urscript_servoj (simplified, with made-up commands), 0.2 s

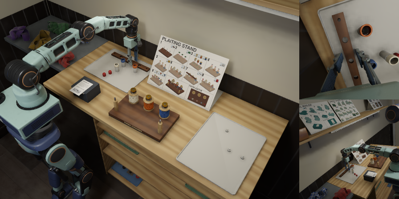R joints -1 79 -9 32 10 70 86, 728 -18 35, -1 0 -100, -100 0 1, 47. Torso joints 442. Base. Camera -352 -980 1103, 56 43 -71, 60 -80 -1
servoj([-0.0173, 1.3750, -0.1619, 0.5548, 0.1709, 1.2254, 1.4997])
rq_move(169)
set_torso([0.442])
set_base([0.000, 0.000, 0.0000])

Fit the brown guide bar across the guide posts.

servoj([-0.0172, 1.3838, -0.1617, 0.5548, 0.1712, 1.2148, 1.5000])
